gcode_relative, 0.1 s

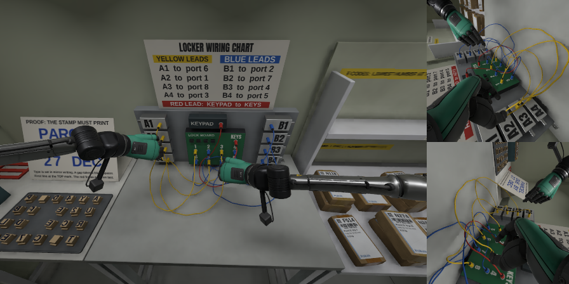R 506 -60 154, 76 -5 -65, 8 100 1, 14, tips 15 26 124, 15 68 125, 6 43 74, -10 41 65, -21 39 59. L 545 214 217, 77 16 -62, -3 98 22, 15, tips 15 -26 124, 15 -68 125, 6 -44 74, -10 -40 66, -21 -39 60. Base. Head 0 36. Camera 111 0 610, 78 0 -63, 0 -100 0

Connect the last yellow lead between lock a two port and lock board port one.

T1 G91 G1 X-4.5 Y-23.3 Z0.9 A0.1 B-0.2 C-0.4 S14.3
T2 G91 G1 X-10.0 Y6.6 Z-0.5 A-1.9 B-0.4 C0.9 S14.9
